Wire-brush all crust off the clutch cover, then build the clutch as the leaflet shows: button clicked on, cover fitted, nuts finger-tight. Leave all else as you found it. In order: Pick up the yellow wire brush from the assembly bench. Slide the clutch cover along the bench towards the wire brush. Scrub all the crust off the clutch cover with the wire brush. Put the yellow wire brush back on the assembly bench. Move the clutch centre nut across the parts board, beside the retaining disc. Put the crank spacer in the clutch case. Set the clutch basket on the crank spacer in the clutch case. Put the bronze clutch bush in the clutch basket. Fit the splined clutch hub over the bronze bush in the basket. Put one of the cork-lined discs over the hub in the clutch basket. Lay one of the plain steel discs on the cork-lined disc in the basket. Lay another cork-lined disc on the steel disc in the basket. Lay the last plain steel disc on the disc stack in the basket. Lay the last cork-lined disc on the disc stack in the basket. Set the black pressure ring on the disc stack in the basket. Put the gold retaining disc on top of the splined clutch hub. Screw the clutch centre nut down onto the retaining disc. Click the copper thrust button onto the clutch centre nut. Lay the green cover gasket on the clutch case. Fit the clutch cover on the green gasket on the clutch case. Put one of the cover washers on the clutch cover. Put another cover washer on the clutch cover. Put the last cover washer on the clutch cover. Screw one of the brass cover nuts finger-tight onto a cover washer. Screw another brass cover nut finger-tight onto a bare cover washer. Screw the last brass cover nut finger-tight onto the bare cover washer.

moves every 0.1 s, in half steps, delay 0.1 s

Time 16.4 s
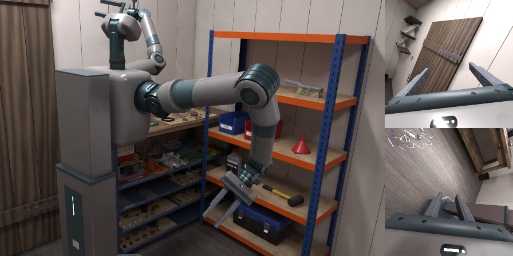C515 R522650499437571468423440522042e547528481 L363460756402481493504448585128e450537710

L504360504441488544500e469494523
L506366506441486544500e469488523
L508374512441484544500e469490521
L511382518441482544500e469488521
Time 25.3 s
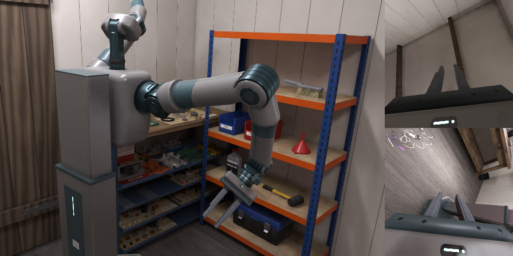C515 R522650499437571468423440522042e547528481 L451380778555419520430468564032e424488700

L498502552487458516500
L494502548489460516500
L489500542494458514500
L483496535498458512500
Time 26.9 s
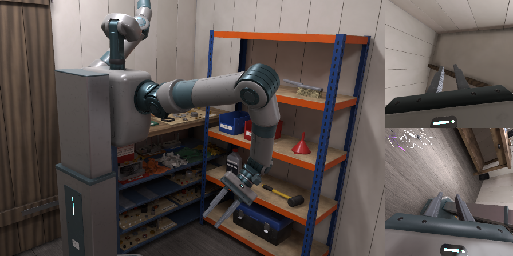C515 R522650499437571468423440522042e547528481 L446375793526425560420448470032e430491699

L497486484518474507500
L496492488512484504500
L496494492506492502500
hold
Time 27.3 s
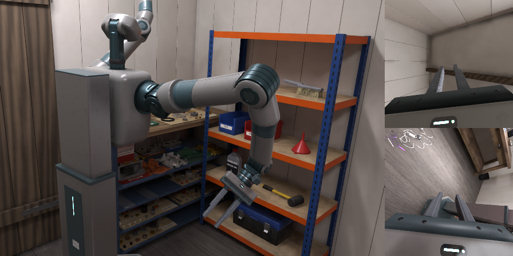C515 R522649499437571468423440522042e547528481 L446372790521420556428448453032e431494702

hold
hold
hold
hold
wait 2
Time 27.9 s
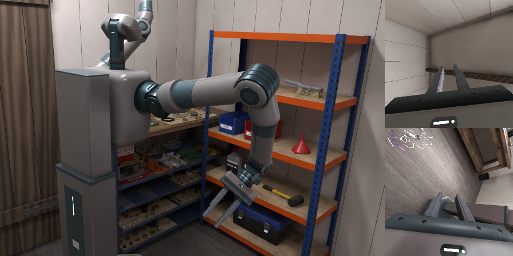C515 R522650499437571468423440522042e547528481 L446372790521420556429448453032e431494702

L492498498
hold
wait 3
L492500498500498500500
L490498500500496502500
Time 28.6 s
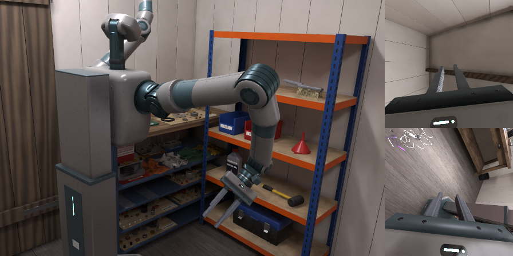C515 R522650499437571468423440522042e547528481 L446372790521420556429448453032e430494702

L486496500502492502500
L482494499502488504500
L476494501504484506500
L472492501504480508500
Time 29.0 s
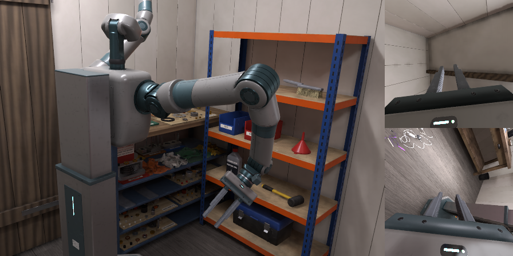C515 R522650499437571468423440522042e547528481 L444372790519420556432447448032e430494702

L468492501504476510500
L468490499506472512500e481504515
L466488497508466514500e477508521
L464488499509462516500e473508523
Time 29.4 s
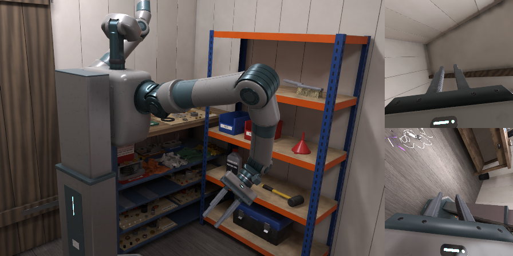C515 R522650499437571468423440522042e547528481 L440370790516419557446445437032e428494703

L464488497509460518500e471508523
L466488495511458518500
L468488491513454520500
L474490491515452525500
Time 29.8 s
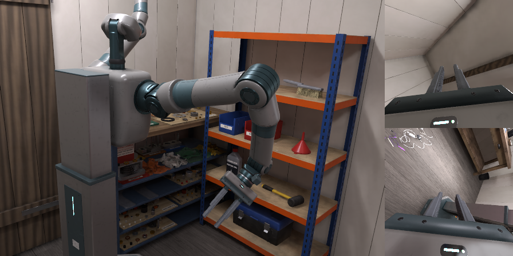C515 R522650499437571468423440522042e547528481 L434368790511417555471444422032e423495707

L480492489517452527500
L488496494519450531500
L498500494521450533500
L508506498521450535500
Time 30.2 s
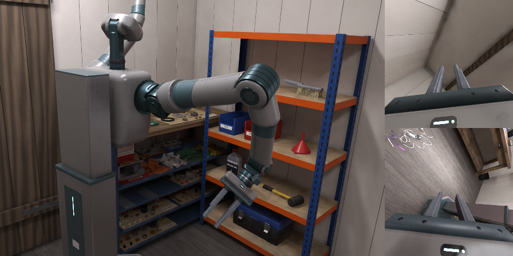C515 R522650499437571468423440522042e547528481 L432367788509414549506451413032e418497711

L520514501523450539500
L530524507523450543500
L539538517520452547500e455522529
L547550530520454549500e459522527
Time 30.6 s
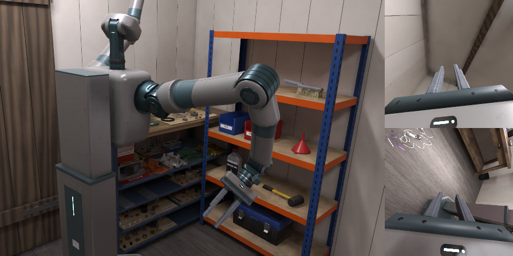C515 R522650499437571468423440522042e547528481 L436369789516411542544469416032e410500716

L557564540520454555500e459522525
L562580554518454559500
L556590564514460556500
L550602572510462556500
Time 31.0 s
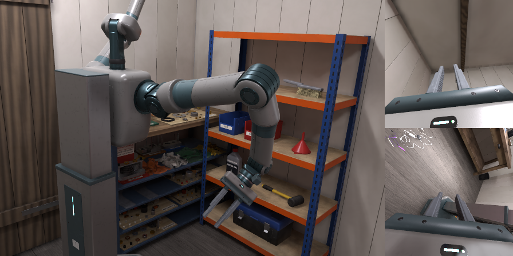C515 R522650499437571468423440522042e547528481 L447381797533414539572497431032e403504721

L543614579508464556500
L535624587504466556500
L525632593502468556500
L515636595498470556500
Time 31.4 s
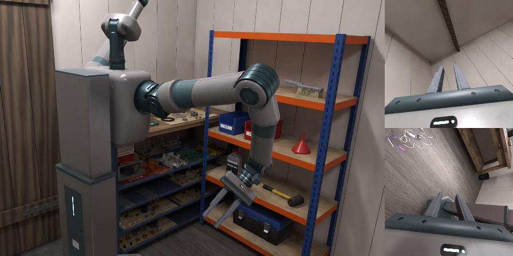C515 R522649499437571468423440522042e547528481 L456402812552428545582527449032e395509725

L505640594496472554500
L493638592494474550500
L483636589495474546500e478524511
L475630583493476542500e480522511
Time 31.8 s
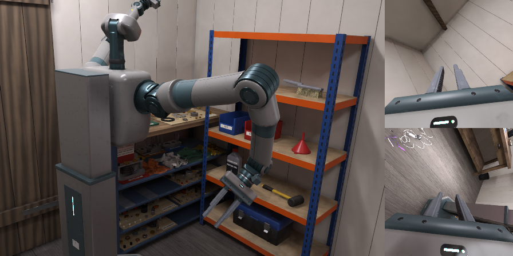C515 R522649499437571468423440522042e547528481 L457428829563448557577552463032e387513728

L472622575491480540500
L468612565491482536500
L464598555491484530500
L464584547493486526500
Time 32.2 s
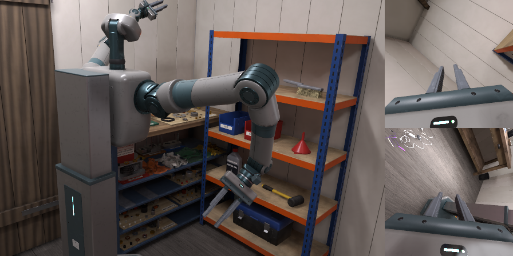C515 R522649499437571468423440522042e547528481 L452450843566466568567568470032e382517729

L469568537493488520500
L475554527495490516500
L481536517496494512500
L488520508
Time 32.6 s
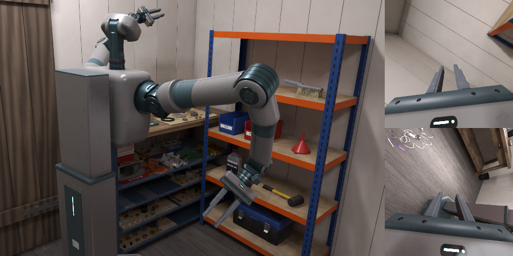C515 R522649499437571468423440522042e547528481 L447463850564477573560575472032e379519730

L494506500
hold
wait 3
L498498496
L500498494
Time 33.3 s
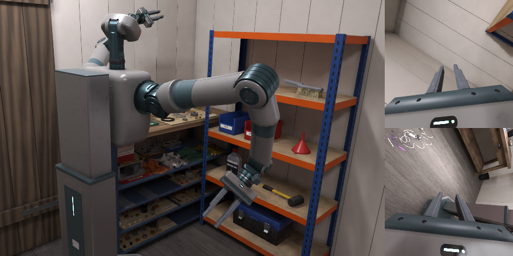C515 R522649499437571468423440522042e547528481 L446465851564479574559576471032e379519730

hold
L498498496
hold
hold
L490510492500498504500
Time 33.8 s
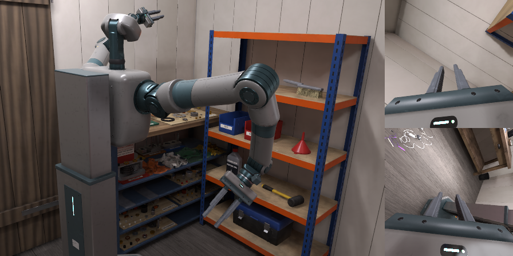C515 R522649499437571468423440522042e547528481 L446464851564479574559576471032e379519730

L481524483498496510500
L465550473497492520500
L451576462495490528500
L441598454493488536500
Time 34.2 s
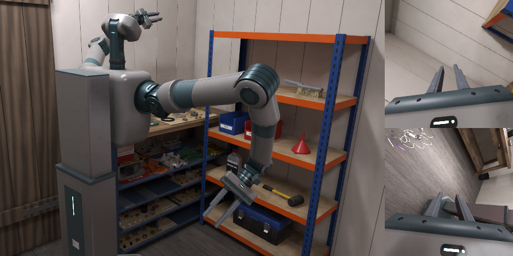C515 R522649499437570468423440522042e547528481 L443470848563485576553580473032e369520730

L438610450491488538500
L436614448489488540500
L436614448489490542500
L436612446489490544500
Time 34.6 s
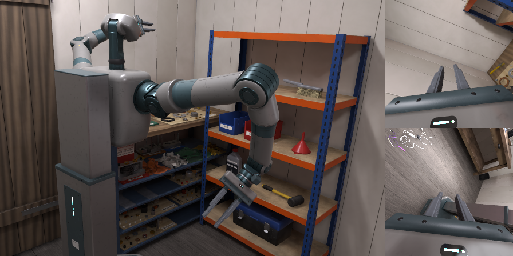C515 R522649499437571468423440522042e547529481 L432490839558503582536589472032e346519724

L434612446487492544500
L434610446487494544500e435522474
L434610446487496542500e441522476
L434608446487496542500
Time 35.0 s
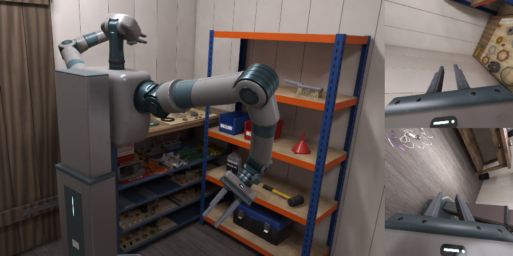C515 R522649499437571468423440522042e547529481 L420511830550523584512593467032e331524719

L434610446485498544500
L434610446483498543500
L434608444483500543500
L434608444483500541500
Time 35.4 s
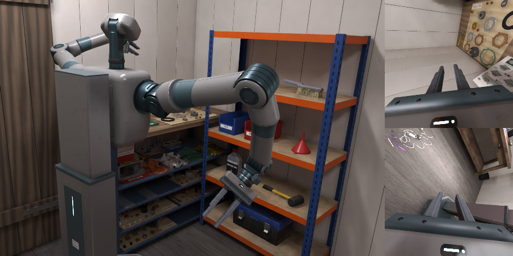C515 R522649499437571468423440522042e547529481 L408531820539542582489590459032e321530715

L432608442483502541500e465530481
L428604442481504541500e467530481
L426598438481504541500e469530481
L422594433479506541500
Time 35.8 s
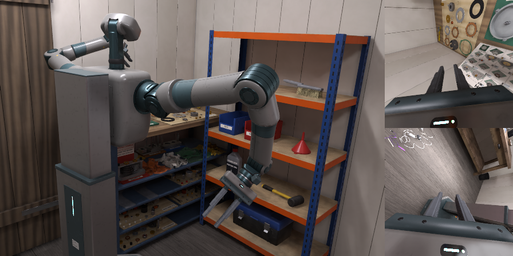C515 R522649499437571468423440522042e547529481 L396551810527559576466580450032e314537711

L418590429477506541500
L414586429477508539500
L414584427475508537500
L414584427475510537500
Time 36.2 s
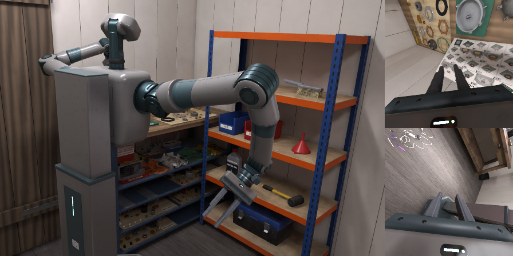C515 R522649499437571468423440522042e547529481 L381567797514573567446562443032e307545707

L416584425473510537500
L416584425473510537500
L414584425473510535500
L414584425471512533500
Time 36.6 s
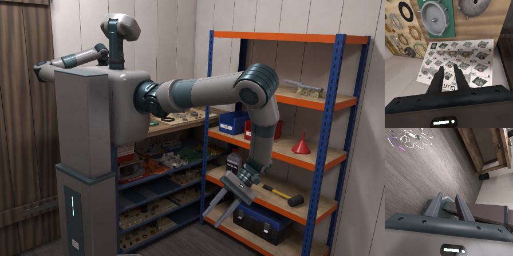C515 R522649499437571468423440522042e547529481 L366583784499584554431539439032e302554702

L414582425469512533500
L416580427469512531500
L422574431471512529500
L438558446477510523500
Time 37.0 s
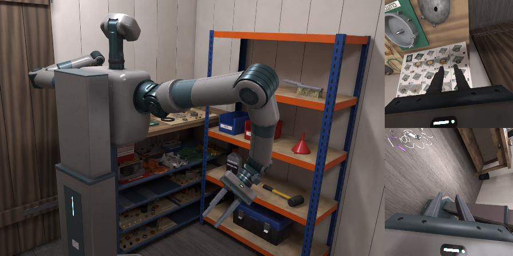C515 R522649499437571468423440522042e547529481 L351599771486591539422514440032e297562696

L457538461483506515500
L477518479
L490506490496500504500
L496500496498500502500
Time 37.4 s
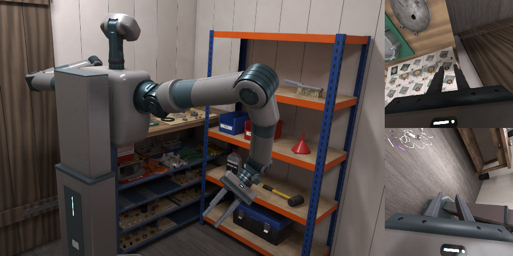C515 R522649499437571468423440522042e547529481 L344605765479593531419501442032e295565693

hold
hold
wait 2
L500500500
hold
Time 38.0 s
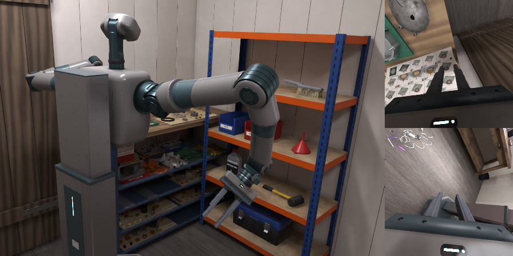C515 R522649499437571468423440522042e548529481 L344606765478593531419500442032e295565693

hold
hold
hold
B503500500
B508500499
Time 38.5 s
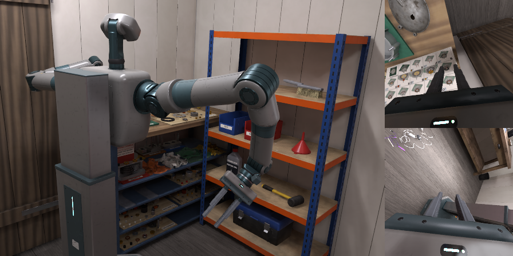C515 R522649499437571468423440522042e547529481 L344606765478593531419500442032e295565693

B515500498
B522500498
B528501497
B534501496
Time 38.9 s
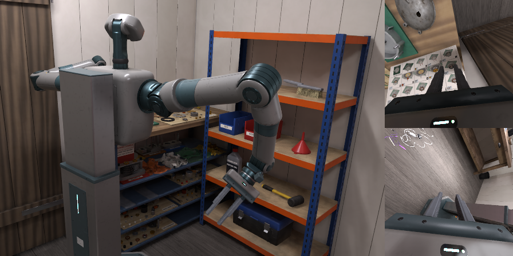C515 R526649504437571469423440522042e551529485 L350605771479593531418500442032e299565698

B539501496
B545500496
B550500495
B554501494
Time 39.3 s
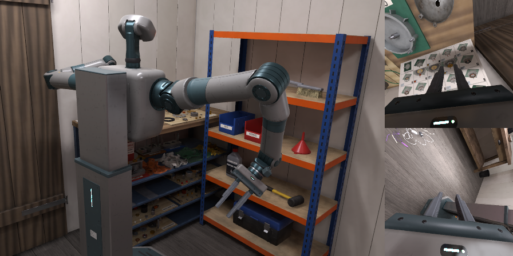C515 R536649517436571470423440523042e560529497 L363606786479593531418500443032e311565713

B558501494
B562501494
B565501493
B567501493
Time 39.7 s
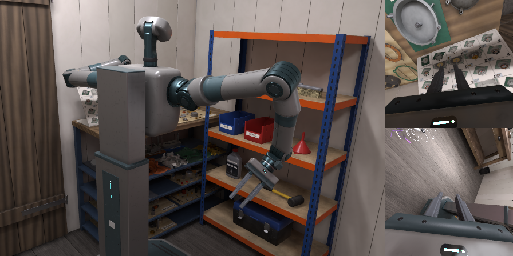C515 R550649536436571471424440524042e574529514 L383606808479593531417500445032e329565735

B569500493
B570500493
B571501492
B571501492
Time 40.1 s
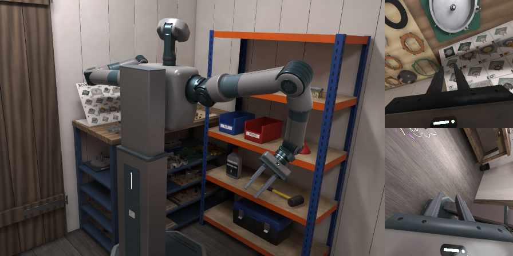C515 R568649557435571472424440526042e591529535 L407606832480593532415500447032e351565760

B571501492
B570501493
B568501493
B565501493
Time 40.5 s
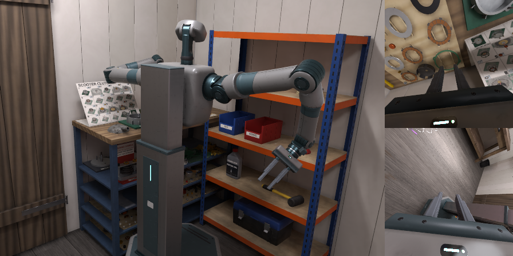C515 R587649578434571474425440528042e609529555 L432606857481593532414500449032e374565787

B562501493
B559500494
B555500495
B551501495
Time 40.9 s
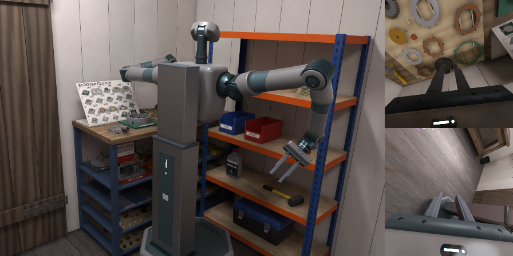C515 R603649596434571475425440529042e625529573 L453606878481593533413500450032e395565809

B546501495
B541501495
B536500496
B530500497
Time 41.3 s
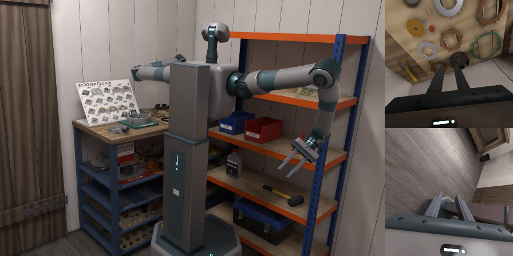C515 R615649608433570476426440531042e637529586 L470606893482593533412500452032e411565826

B523500498
B517501498
B510500499
hold
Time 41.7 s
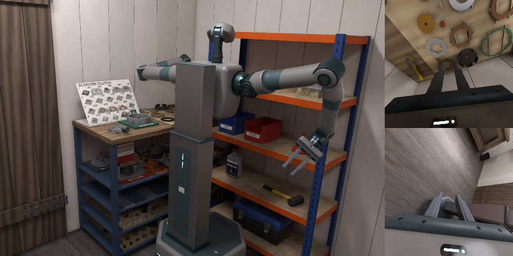C515 R621649614433570476426440531042e644529593 L478606900482593533412500452032e419565834

hold
hold
hold
hold
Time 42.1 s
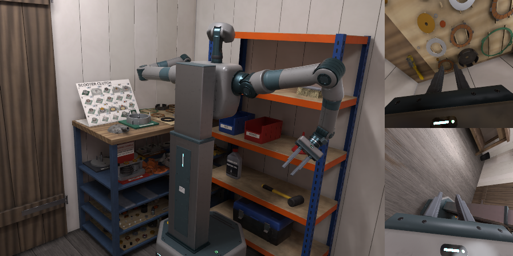C515 R621649614433571476426440531042e645528593 L478606900482593533412500452032e420565835

L507502516
L515502535
L530504569498502500500
L547508600498504498500
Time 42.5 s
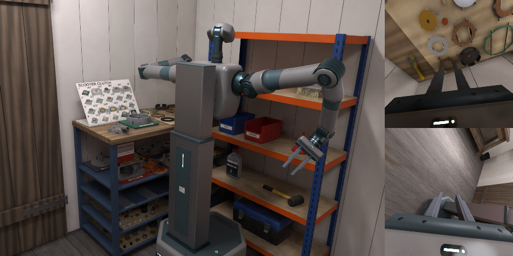C515 R621649615433571476426440531042e645529593 L480606904482593533412500452032e421563836

L556512622498504498500
L560516630498504498500
L560524632e606432567
L560536628500504498500e614446564
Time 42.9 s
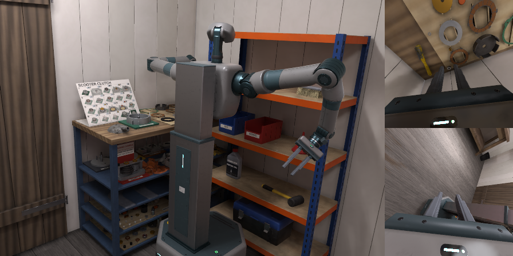C515 R621649615433571476426440531042e645529594 L489609926483594530411499454032e434551848

L556548624500504498500e626460562
L554560620500504498500
L552562614
L549560606502504498500
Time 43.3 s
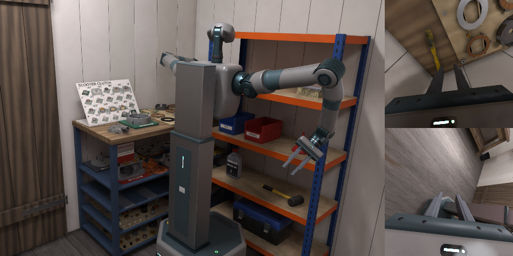C515 R621649615433571476426440531042e645529593 L500619949484595528410499456032e457543860

L539548585
L528534563502502498500
L515518535502502498500
hold
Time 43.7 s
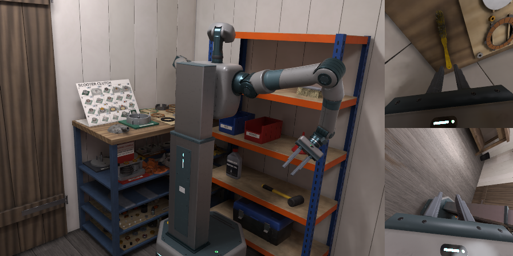C515 R621649615433571476426440531042e644528593 L507628964486595528410499457032e481548867

hold
L498496500
hold
hold
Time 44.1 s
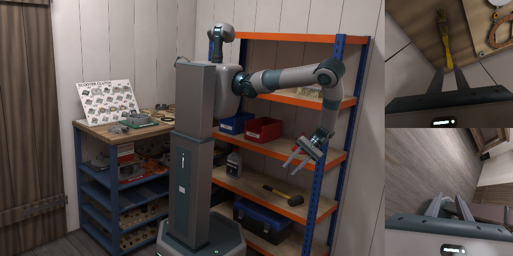C515 R621649614433571476426440531042e644528593 L507628965486595529409500458032e483550868

L498508498
L498520496
L496540492500498500500
L498556492
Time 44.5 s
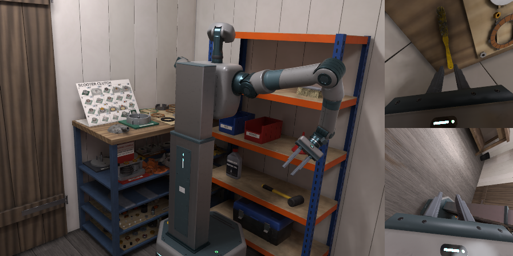C515 R621649615433571476426440531042e644528593 L507630964486595529409500458032e484551868

L498562492500498500500
L498560494
L498548494
L498538496
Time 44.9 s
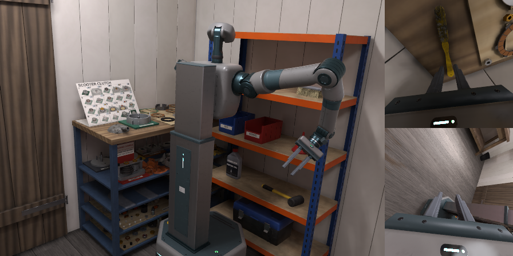C515 R621649615433571476426440531042e644528593 L507642964486595529410500457032e484556868

L500526496
L500516498
hold
hold
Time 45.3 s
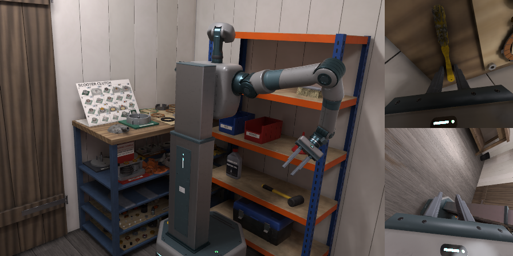C515 R621649615433571476426440531042e644528593 L507647963486595529410500457032e485559868

hold
L498498498500500500469
hold
hold
L500498498
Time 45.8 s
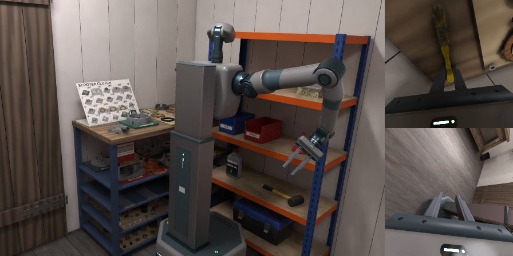C515 R621649615433571476426440531042e644528593 L507647963486595529410500457023e485559868

L500494498
L500488498
L498478498
L498464498
L498462498
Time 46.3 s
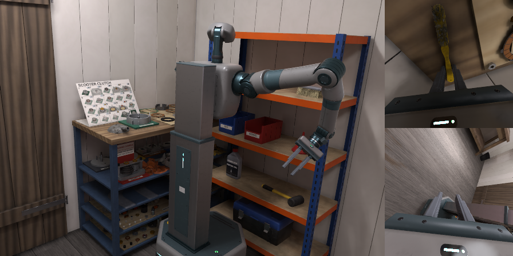C515 R621649615433571476426440531042e644528593 L507645963486595529410500457022e485558868

L498466498
L498478498
hold
hold
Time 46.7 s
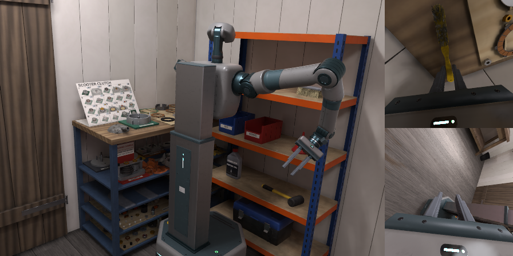C515 R621649615433571476426440531042e644528593 L507640963486595529410500457022e484555868

hold
L498482490
L499464480
L497436462500498498500e450450490
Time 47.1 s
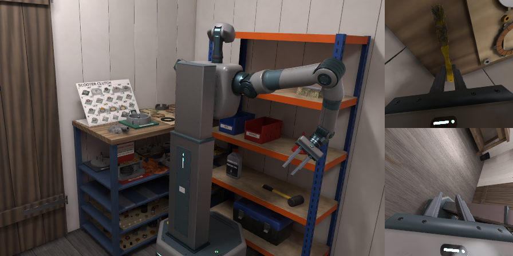C515 R621649615433571476426440531042e644528593 L507638963486595529410500457022e483555868

L498420440498498498500e430448484
L503418414494494496500e413462475
L506432390492490494500e409476473
L508448374488484492500
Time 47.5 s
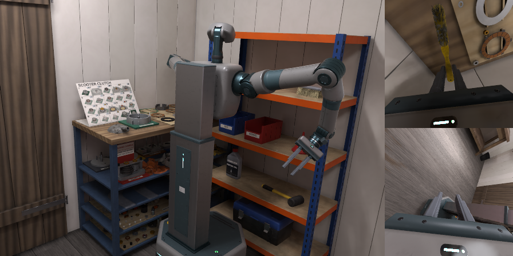C515 R621649614433571476426440531042e644528593 L507625951487595528411501455022e470546865

L510460362486480490500
L511466356484478487500
L511468354482478487500
L511468354482478487500
